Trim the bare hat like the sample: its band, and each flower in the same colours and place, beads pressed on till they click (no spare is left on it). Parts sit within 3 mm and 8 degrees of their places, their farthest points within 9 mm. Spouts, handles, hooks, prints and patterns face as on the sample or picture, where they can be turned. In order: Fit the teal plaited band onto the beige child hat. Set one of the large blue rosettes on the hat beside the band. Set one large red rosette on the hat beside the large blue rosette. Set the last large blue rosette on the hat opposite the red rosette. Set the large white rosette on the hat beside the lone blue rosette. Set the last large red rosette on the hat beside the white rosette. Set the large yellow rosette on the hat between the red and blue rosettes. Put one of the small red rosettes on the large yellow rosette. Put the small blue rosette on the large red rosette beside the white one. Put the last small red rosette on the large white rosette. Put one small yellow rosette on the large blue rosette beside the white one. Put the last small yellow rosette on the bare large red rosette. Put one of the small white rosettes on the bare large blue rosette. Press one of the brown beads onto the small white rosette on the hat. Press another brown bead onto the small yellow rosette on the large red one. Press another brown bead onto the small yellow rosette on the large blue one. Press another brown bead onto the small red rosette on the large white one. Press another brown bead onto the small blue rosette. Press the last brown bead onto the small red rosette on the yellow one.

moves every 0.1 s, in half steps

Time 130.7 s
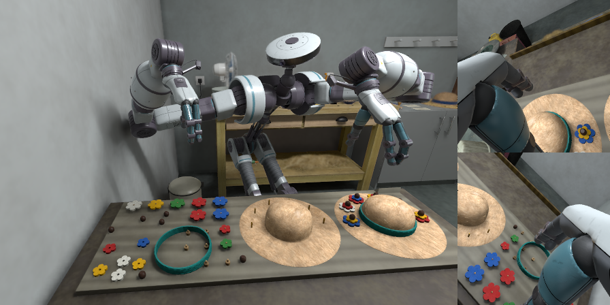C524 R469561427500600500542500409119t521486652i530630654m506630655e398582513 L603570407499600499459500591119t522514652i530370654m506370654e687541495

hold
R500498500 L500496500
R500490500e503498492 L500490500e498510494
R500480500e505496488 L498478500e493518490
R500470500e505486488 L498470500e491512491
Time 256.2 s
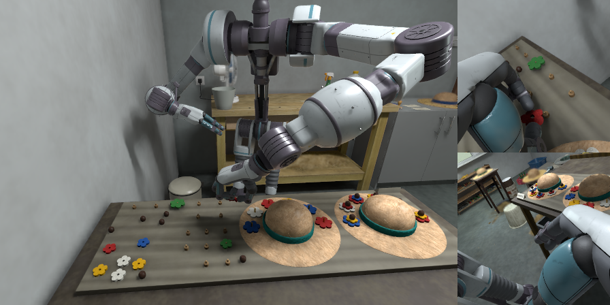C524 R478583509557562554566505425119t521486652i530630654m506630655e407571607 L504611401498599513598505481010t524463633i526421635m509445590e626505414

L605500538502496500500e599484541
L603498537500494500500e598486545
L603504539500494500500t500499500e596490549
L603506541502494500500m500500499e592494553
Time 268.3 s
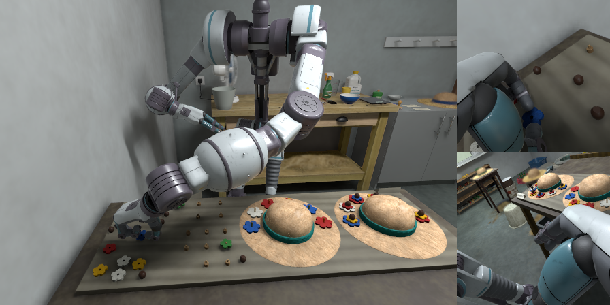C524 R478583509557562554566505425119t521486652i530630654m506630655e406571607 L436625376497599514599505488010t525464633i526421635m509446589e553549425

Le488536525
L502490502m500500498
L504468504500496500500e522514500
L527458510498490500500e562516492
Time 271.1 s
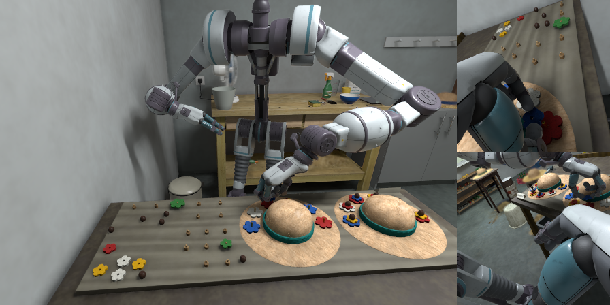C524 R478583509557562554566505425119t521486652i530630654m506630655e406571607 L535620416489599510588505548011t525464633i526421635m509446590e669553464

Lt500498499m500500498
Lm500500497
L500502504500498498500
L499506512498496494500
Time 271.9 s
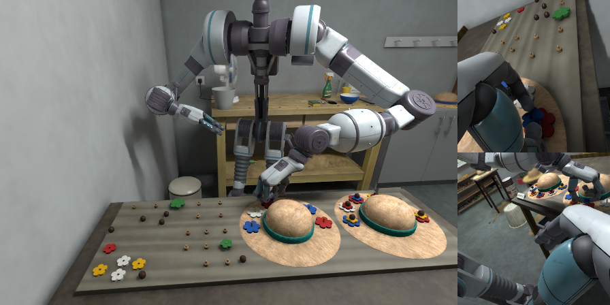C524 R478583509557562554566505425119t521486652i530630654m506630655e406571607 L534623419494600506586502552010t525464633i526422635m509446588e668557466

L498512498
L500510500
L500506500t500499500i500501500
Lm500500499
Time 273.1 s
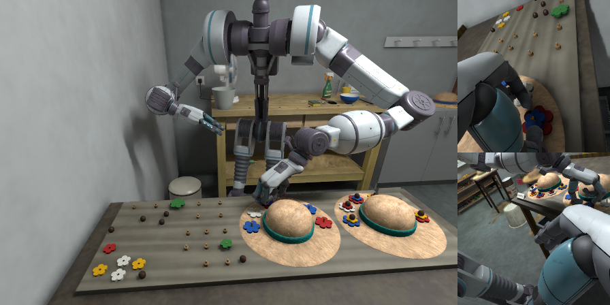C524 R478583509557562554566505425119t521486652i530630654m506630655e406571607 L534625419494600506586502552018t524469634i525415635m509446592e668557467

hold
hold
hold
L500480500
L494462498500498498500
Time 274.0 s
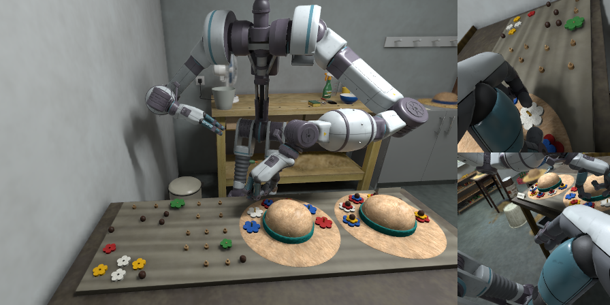C524 R478583509557562554566505425119t521486652i530630654m506630655e406571607 L523618414493600505580502560020t524470634i525414635m509446593e658565462

L391498456500476502500
L389498456500476502500
L391500456498478502500
L389500456498478502500
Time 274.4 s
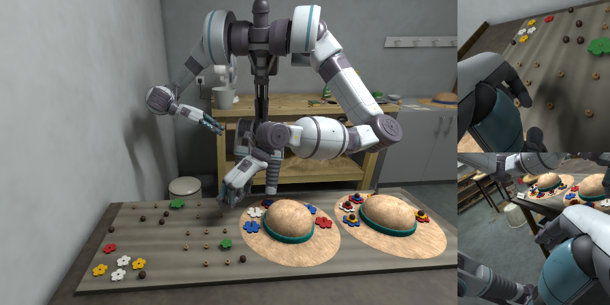C524 R478583509557562554566505425119t521486652i530630654m506630655e406571607 L504617406491599506571502571020t524470634i525414635m509446593e634577455

L391502456498476502500
L389500456498476502500
L391500456498476500500e374522481
L391500456498476500500e374514481
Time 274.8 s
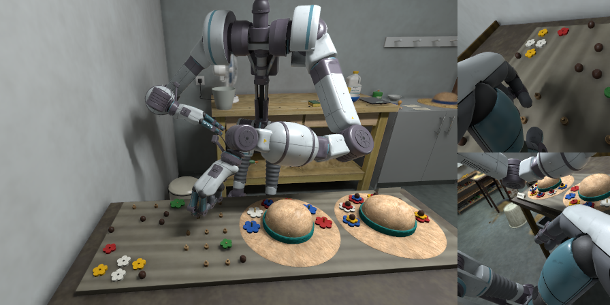C524 R478583509557562554566505425119t521486652i530630654m506630655e406571607 L479617396490599505557502582020t524470634i525414635m509446593e608584451

L391500456496476502500e375508485
L391502458496478502500
L391500456496478502500
L391500456498476502500
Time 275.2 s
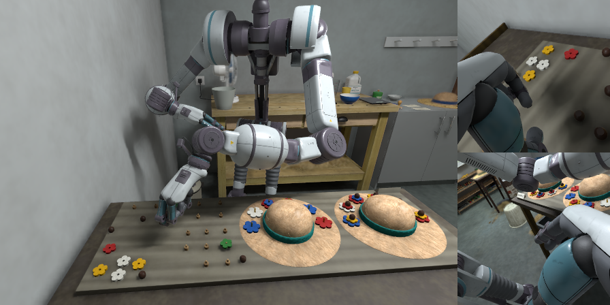C524 R478583509557562554566505425119t521486652i530630654m506630655e406571606 L460617388488599503545503589020t524470634i525414635m509446593e583584448

L389504456498476502500
L389504456496476502500e373470497
L391510456496476502500
L397516457496478502500e383450492
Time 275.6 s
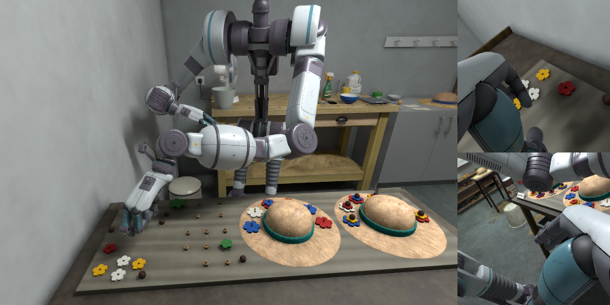C524 R478583509557562554566505425119t521486652i530630654m506630655e406571606 L434618378486599501527503596020t524470634i525414635m509446593e556579447

L415534466498480502500e408444483
L440542472496484502500e436446477
L471534484e467468486
L491514493e490488495
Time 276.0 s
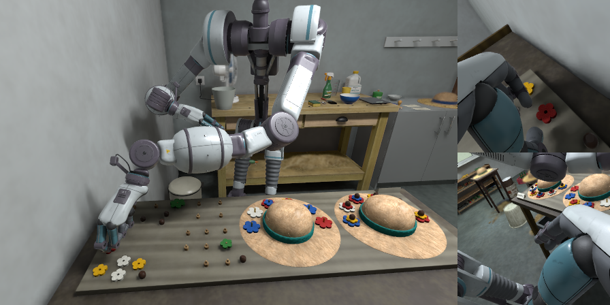C524 R478583509557562554566505425119t521486652i530630654m506630655e406571607 L421625373486599499517504598020t524470634i525414635m509446593e541569444

Le502498498
hold
hold
hold
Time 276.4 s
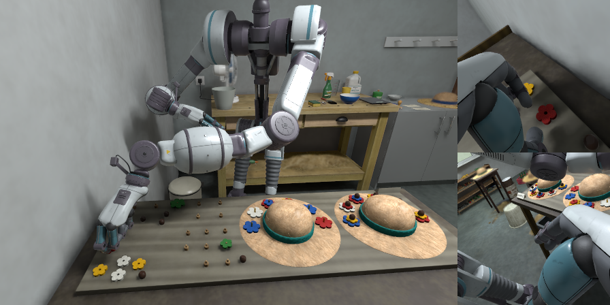C524 R478583509557562554566505425119t521486652i530630654m506630655e407571607 L421625373486599498517505598020t524470634i525414635m509446593e541569444

L500502498500498500500
L500502498
hold
hold
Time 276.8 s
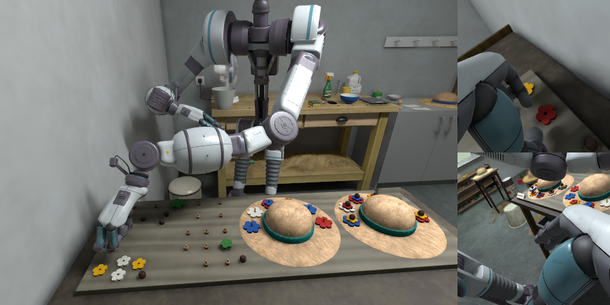C524 R478583509557562554566505425119t521486652i530630654m506630655e406571607 L421625373486599498516505599020t524470634i525414635m509446593e541568444

L488500497e489484489
L477502492e479468482
L473502488e475464482
L481506491e479474489
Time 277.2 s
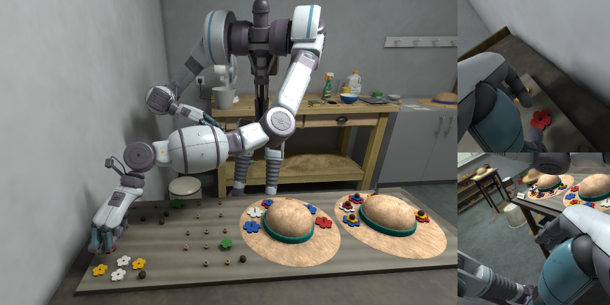C524 R478583509557562554566505425119t521486652i530630654m506630655e406571607 L417626371486599498516505599020t524470634i525414635m509446593e538564441

L490514497e488484495
L496520498e496490494
L500520498e498492494
L502520500e500494496
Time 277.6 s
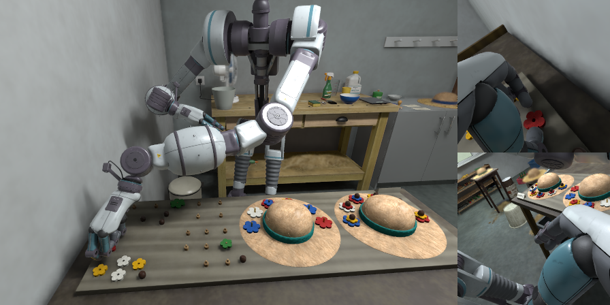C524 R478583509557562554566505425119t521486652i530630654m506630655e406571607 L416630371486599498516504599020t524470634i525414635m509446593e536561440

L500510500e500494498
hold
hold
Lt500501500
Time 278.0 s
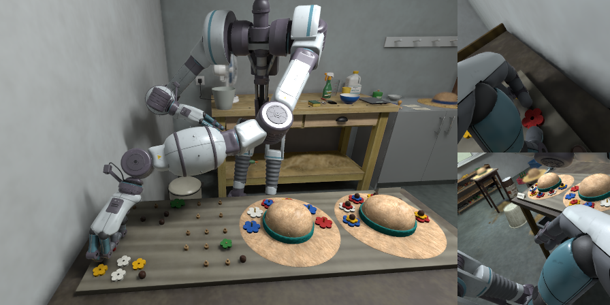C524 R478583510557562554566505425119t521486652i530630654m506630655e407571607 L416630371485599498517505599019t524469633i525414635m509446593e536560440

Lt500499500i500502500
Lt500496500i501505500
hold
Li501505500
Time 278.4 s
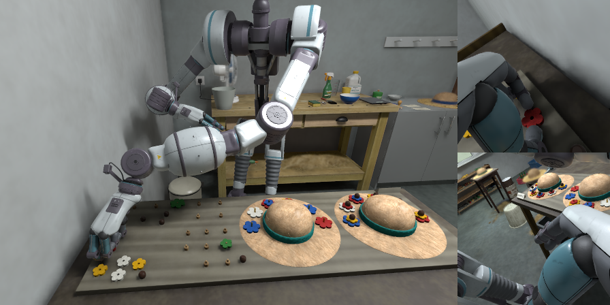C524 R478583510557562554566505425119t521486652i530630654m506630655e406571607 L416630371485599498517504599015t524467633i526418635m509446593e536560440

Lt500497500
hold
Lt500497500
Lt500501500i500501500
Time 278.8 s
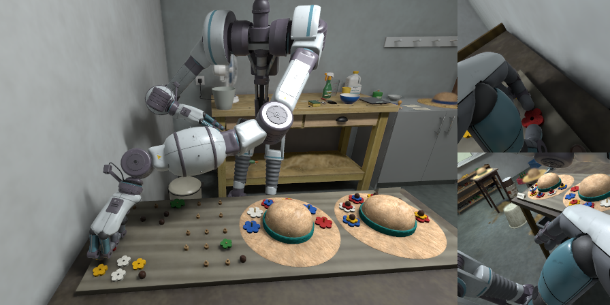C524 R478583509557562554566505425119t521486652i530630654m506630655e406571607 L416630371485599498517504599012t524466633i526420635m509446593e536560440

Lt500499499i500502499m500500497
Lm500501496
Lt500498500i500503499
Lm500500496
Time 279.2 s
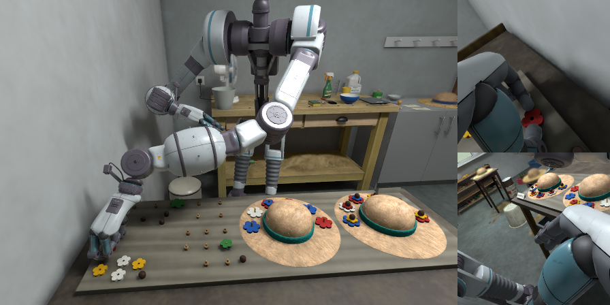C524 R478583509557562554566505425119t521486652i530630654m506630655e406571607 L416630371485599498517505599011t524466633i526421635m509447589e536560440

L500502498
L500496498m500500497
L500488500m500499497e507488485
L500476500t500498500i500502500e512476475
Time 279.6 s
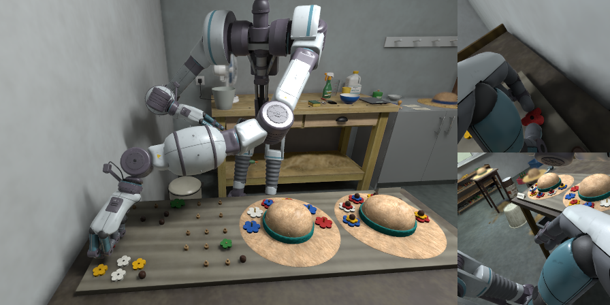C524 R478583509557562554566505425119t521486652i530630654m506630655e406571607 L416629371485599498516505599010t524465633i526423634m509446585e536559439

L502466500e512468471
L502474500i500499500m500500501e507476481
hold
Li500498500m500501502
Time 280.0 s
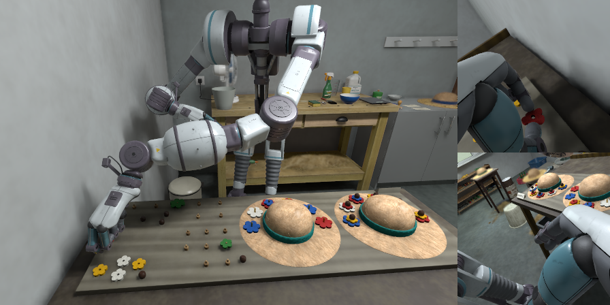C524 R478583509557562554566505425119t521486652i530630654m506630655e407571607 L416625371485599498516505599009t524463633i526423634m509445585e538555435

Lm500500502
Lm500500503
hold
Lt500501500m500500502
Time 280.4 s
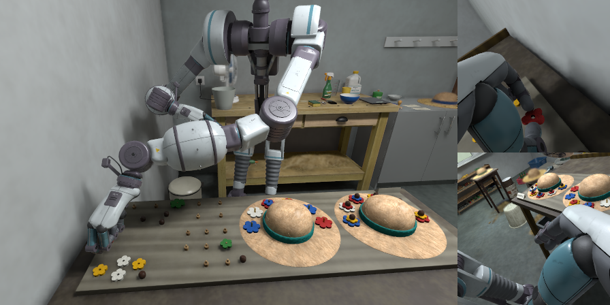C524 R478583509557562554566505425119t521486652i530630654m506630655e406571607 L416625371485599498517505599009t524463633i526422635m509445588e538555435

Lm500500502
L500500502
hold
hold
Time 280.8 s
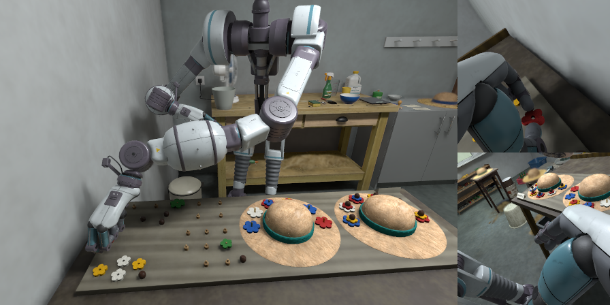C524 R478583509557562554566505425119t521486652i530630654m506630655e406571607 L416625371485599498517505599010t524464633i526422635m509445590e538555435

Lt500499500
L506490500500502500500m500500499e511492489
L514472503500504500500e526484476
L537464509500506500500m500500498e558492468
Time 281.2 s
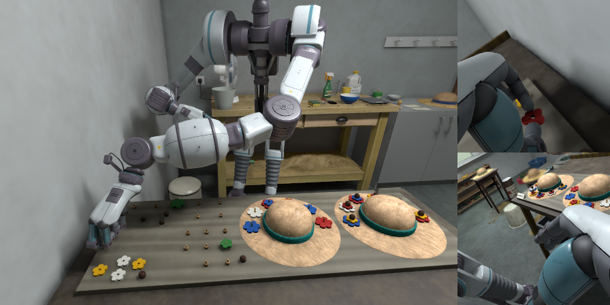C524 R478583509557562554566505425119t521486652i530630654m506630655e406571607 L418621371485599498518505598009t524463633i526422635m509445589e540554433

L568474521500508500500e592510467
L594490529502510500500e618522469
L607494532502510500500e628520475
L609498532502510500500m500500501e627516481
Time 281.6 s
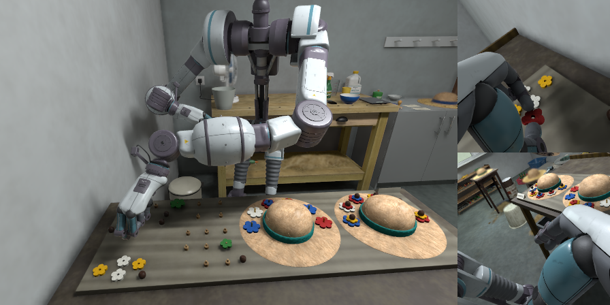C524 R478583509557562554565505425119t521486652i530630654m506630655e407571607 L433618376485599498524506597009t524463633i526422635m509445588e562557427

L609502536502512498500e625512487
L609502534502512498500e624508493
L609502534502512498500m500500501e622502497
L611504534504510500500e621498503
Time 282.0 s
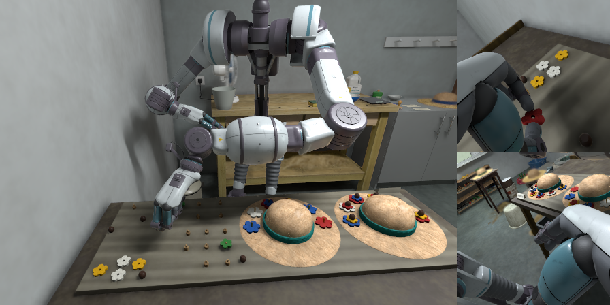C524 R478583509557562554565505425119t521486652i530630654m506630655e407571607 L458618384485599498532506595009t524463633i526422635m509446589e587558425

L611502534504510500500t500501500m500500501e621494507
L611500534502510500500m500500501e619490511
L609502534502512500500e617486516
L609502534502512500500e616482520
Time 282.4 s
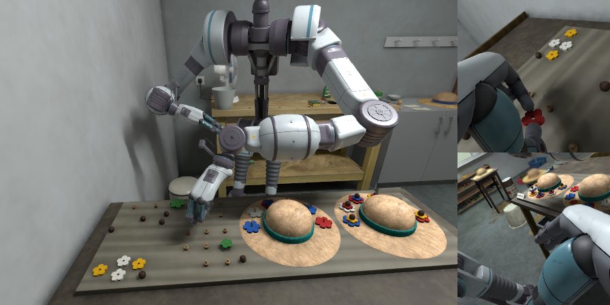C524 R478583509557562554565505425119t521486652i530630654m506630655e407571607 L477618390485599500538506592010t524464633i526422635m509446590e611557428

L609500532502510500500t500499500e614476524
L611502534502510498500i500501500m500500498e612474528
L609500532502510500500e611468532
L609502534502512500500m500500497e609464536
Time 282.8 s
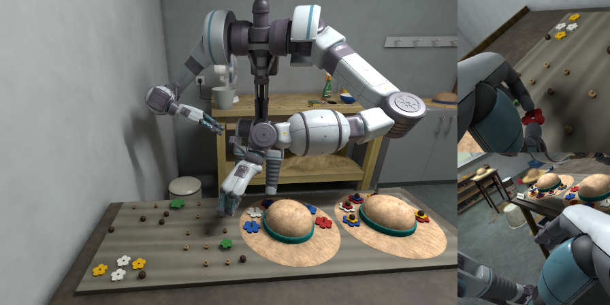C524 R478583509557562554565505425119t521486652i530630654m506630655e407571607 L502618398485599501545506589009t524463633i526422635m509446588e634552433

L607504532502510500500e607460540
L598506529502510500500m500500499e593462539
L584510524502508500500i500499500m500500501e577468537
L557512518e552478526
